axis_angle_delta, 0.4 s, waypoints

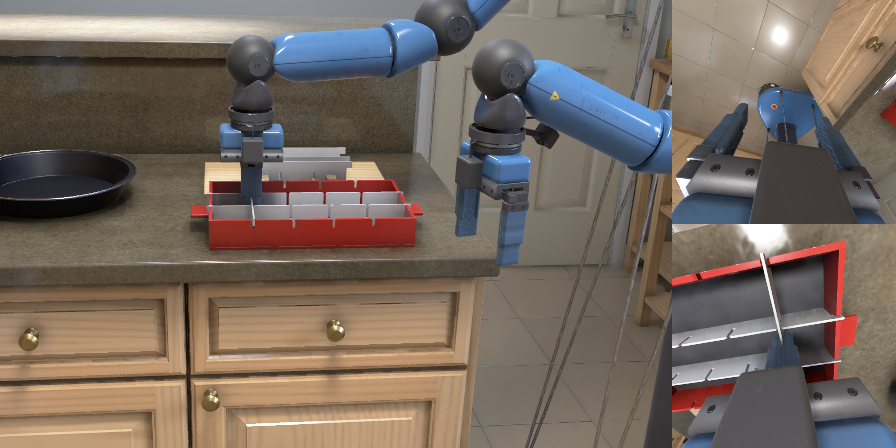R 655 -228 41, 0 0 -100, 97 -25 0, 2. L 444 124 86, 0 0 -100, 0 -100 0, 94. Base. Camera 1043 1051 507, -36 -86 -35, -93 37 3

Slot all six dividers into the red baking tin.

right position: 0.1 0.0 -0.5; rotation: -0.07 -0.63 0.78 0.1; gripper: 2.0
left position: 0.0 0.0 0.0
base: 0.0 0.0 0.0
